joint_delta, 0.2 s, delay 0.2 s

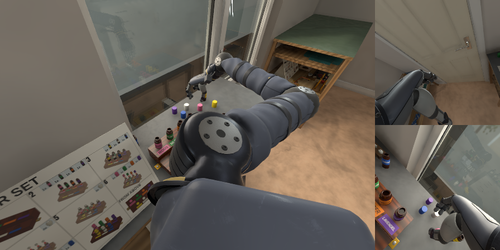R joints 105 135 -102 89 100 -57 -34, 171 -719 144, 0 1 -100, 96 -28 0, 41, tips 15 19 124, 24 75 125, 6 75 125, -10 41 64, -22 40 58. L joints 104 67 -54 113 88 -107 43, 440 320 475, 0 0 -100, -100 0 0, 96, tips 15 12 123, 21 -106 124, 4 -106 125, -13 -107 122, -28 -104 102. Torso joints 711. Base. Head -77 46. Camera 68 -79 623, 16 -68 -72, -97 -22 0

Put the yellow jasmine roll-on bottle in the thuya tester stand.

R509403487299474544578501t500500500i500500500m500500500r500499502l500500501 L499500499501499501501500 T501 E500500
